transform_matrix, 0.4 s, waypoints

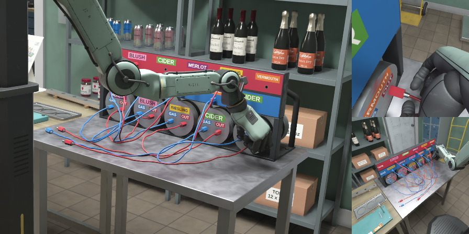R 653 -354 50, 45 27 -85, -1 -95 -31, 12, tips 22 35 129, 23 78 131, 8 52 89, -13 48 80. Base. Camera -861 -985 558, 82 51 -25, 54 -84 7
matrix: 0.891 -0.008 0.455 0.653 -0.146 -0.952 0.269 -0.354 0.431 -0.306 -0.849 0.050; gripper: 0.012; thumb: 0.022 0.035 0.129; index: 0.023 0.078 0.131; middle: 0.008 0.052 0.089; ring: -0.013 0.048 0.080
base: 0.000 0.000 0.000

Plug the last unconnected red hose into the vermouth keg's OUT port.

matrix: 0.890 -0.008 0.455 0.650 -0.147 -0.952 0.269 -0.351 0.431 -0.306 -0.849 0.045; middle: 0.008 0.053 0.088
